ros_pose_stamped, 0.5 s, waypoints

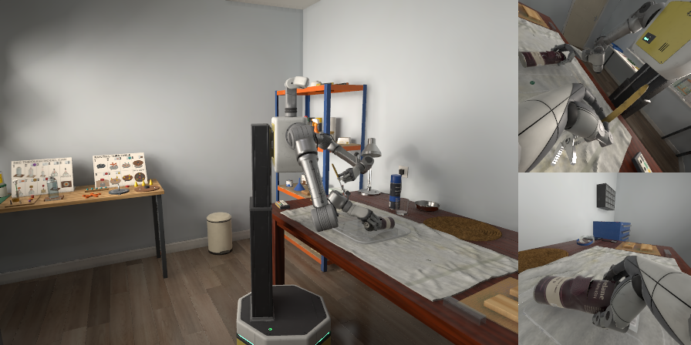R 456 -158 67, 57 18 -80, 54 -82 21, 54, tips 13 16 133, 25 87 135, 7 85 135, -10 82 132. L 385 284 222, -90 21 -38, 14 97 20, 0, tips 19 -44 120, 19 -65 123, 7 -48 68, -11 -46 60. Base. Camera -145 -1745 660, 1 98 -19, 100 -2 -2
right_pose: {position: {x: 0.4557, y: -0.1577, z: 0.0670}, orientation: {x: 0.899, y: 0.302, z: 0.316, w: 0.008}}
right_gripper: {position: 0.0542}
right_thumb: {thumb_x: 0.0129, thumb_y: 0.0156, thumb_z: 0.1335}
right_index: {index_x: 0.0254, index_y: 0.0867, index_z: 0.1353}
right_middle: {middle_x: 0.0069, middle_y: 0.0854, middle_z: 0.1352}
right_ring: {ring_x: -0.0103, ring_y: 0.0816, ring_z: 0.1315}
left_pose: {position: {x: 0.3849, y: 0.2838, z: 0.2220}, orientation: {x: -0.006, y: -0.831, z: -0.122, w: 0.543}}
left_gripper: {position: 0.0000}
left_thumb: {thumb_x: 0.0188, thumb_y: -0.0442, thumb_z: 0.1204}
left_index: {index_x: 0.0188, index_y: -0.0646, index_z: 0.1231}
left_middle: {middle_x: 0.0070, middle_y: -0.0484, middle_z: 0.0676}
left_ring: {ring_x: -0.0107, ring_y: -0.0463, ring_z: 0.0603}
base: {forward: 0.0000, left: 0.0000, turn_left: 0.000}

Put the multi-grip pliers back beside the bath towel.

right_pose: {position: {x: 0.4555, y: -0.1595, z: 0.0489}, orientation: {x: 0.889, y: 0.316, z: 0.327, w: 0.054}}
right_gripper: {position: 0.0422}
right_thumb: {thumb_x: 0.0129, thumb_y: 0.0145, thumb_z: 0.1335}
right_index: {index_x: 0.0254, index_y: 0.0869, index_z: 0.1362}
right_middle: {middle_x: 0.0069, middle_y: 0.0865, middle_z: 0.1354}
right_ring: {ring_x: -0.0103, ring_y: 0.0812, ring_z: 0.1317}
left_pose: {position: {x: 0.3801, y: 0.3458, z: 0.1949}, orientation: {x: -0.161, y: -0.862, z: -0.180, w: 0.447}}
left_thumb: {thumb_x: 0.0208, thumb_y: -0.0722, thumb_z: 0.1054}
left_index: {index_x: 0.0256, index_y: -0.0332, index_z: 0.1009}
left_middle: {middle_x: 0.0070, middle_y: -0.0483, middle_z: 0.0680}
left_ring: {ring_x: -0.0106, ring_y: -0.0455, ring_z: 0.0609}
